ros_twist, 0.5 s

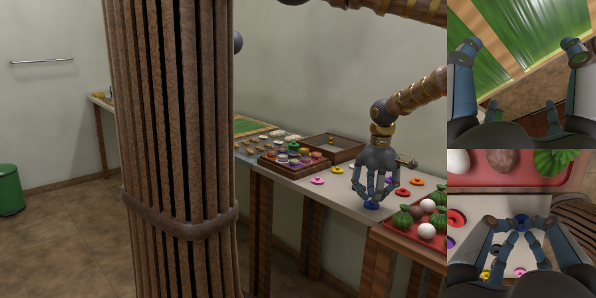R 408 -367 41, 0 0 -100, -57 82 0, 25, tips 0 -23 179, 22 0 179, 1 22 178, -22 0 179. L 617 735 164, 0 0 -100, 0 -100 0, 195, tips 0 110 179, 110 0 179, 0 -110 179, -110 0 179. Base. Camera -667 -752 581, 67 67 -34, 70 -71 -2

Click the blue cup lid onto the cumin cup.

right_twist: {linear: {x: -0.001, y: 0.000, z: -0.023}, angular: {x: 0.00, y: 0.00, z: 0.00}}
right_gripper: {position: 0.015}
right_thumb: {thumb_x: 0.000, thumb_y: 0.012, thumb_z: 0.000}
right_index: {index_x: -0.011, index_y: 0.000, index_z: 0.000}
right_middle: {middle_x: -0.002, middle_y: -0.009, middle_z: 0.001}
right_ring: {ring_x: 0.010, ring_y: 0.000, ring_z: 0.001}
left_twist: {linear: {x: 0.001, y: 0.000, z: 0.000}, angular: {x: 0.00, y: 0.00, z: 0.00}}
left_gripper: {position: 0.195}
left_thumb: {thumb_x: 0.000, thumb_y: 0.000, thumb_z: 0.000}
left_index: {index_x: 0.000, index_y: 0.000, index_z: 0.000}
left_middle: {middle_x: 0.000, middle_y: 0.000, middle_z: 0.000}
left_ring: {ring_x: 0.000, ring_y: 0.000, ring_z: 0.000}
cmd_vel: {linear: {x: 0.000, y: 0.000}, angular: {z: 0.000}}
